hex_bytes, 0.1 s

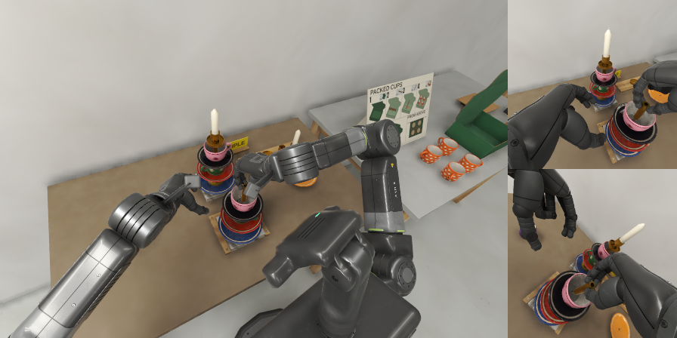R 35 542 395, -2 100 4, -68 -4 73, 7, tips 15 36 124, 24 58 125, 7 57 125, -10 43 56, -22 42 51. L -82 535 347, 52 82 24, 43 0 -90, 60, tips 15 -9 124, 24 -84 126, 7 -84 125, -10 -41 66, -21 -39 59. Base. Camera 786, 8 76 64, 99 -10 0

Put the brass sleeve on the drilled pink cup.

8017FD840800800800FFF800800800800800800800800800800800800800800800800800800800800800601800800800800800800800800800800800800800800800800800800
